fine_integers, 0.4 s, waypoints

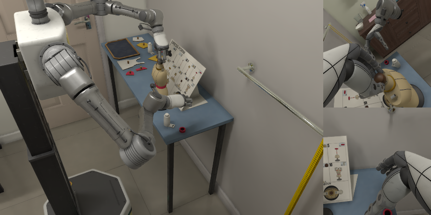R 593 -122 988, 34 55 -76, 92 -36 15, 100, tips 9 -7 134, 24 109 135, 7 109 135, -11 110 131. L 601 115 1119, 1 0 -100, 5 100 0, 19, tips 16 -32 134, 26 -68 136, 7 -67 135, -11 -46 60. Base. Camera 45 -1137 1916, 31 70 -64, 91 -42 -1
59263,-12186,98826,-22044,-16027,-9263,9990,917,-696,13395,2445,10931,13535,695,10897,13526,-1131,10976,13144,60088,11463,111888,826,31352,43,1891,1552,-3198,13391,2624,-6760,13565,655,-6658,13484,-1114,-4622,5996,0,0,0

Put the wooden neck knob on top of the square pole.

59293,-12182,98822,-22033,-16024,-9259,9988,914,-700,13397,2441,10927,13536,693,10912,13526,-1128,10991,13141,60058,11247,111790,13344,28468,29,405,1641,-5743,12514,2338,-5238,13051,623,-5664,13087,-1089,-4602,6019,-3,14,3
